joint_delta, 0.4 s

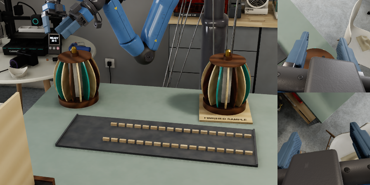R joints -28 58 55 33 -104 -105, 599 199 1072, -17 50 -85, 61 73 31, 94. L joints 29 17 139 -4 -99 2, 503 471 1153, 69 48 -54, 57 -82 0, 55. Torso joints 670. Base. Camera 117 1900 1593, 6 -90 -43, -100 -6 -2

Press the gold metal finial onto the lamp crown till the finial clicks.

L500521485500520502539 B500500500
